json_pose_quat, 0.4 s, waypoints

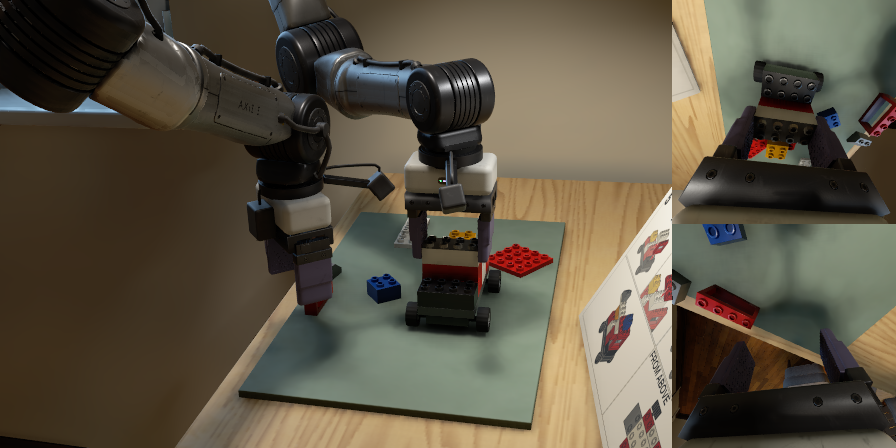R 335 -147 82, 0 0 -100, 78 -62 0, 80. L 478 -42 98, 0 0 -100, -98 -20 0, 63. Base. Camera 842 -959 537, -45 81 -38, 88 47 -6
{"right": {"position": [0.335, -0.147, 0.082], "rotation": [0.000, 0.900, 0.435, 0.000], "gripper": 0.080}, "left": {"position": [0.478, -0.042, 0.098], "rotation": [0.000, 0.775, -0.632, 0.002], "gripper": 0.063}, "base": [0.000, 0.000, 0.000]}

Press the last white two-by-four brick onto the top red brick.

{"right": {"position": [0.335, -0.146, 0.082]}, "left": {"position": [0.478, -0.042, 0.097], "gripper": 0.077}}
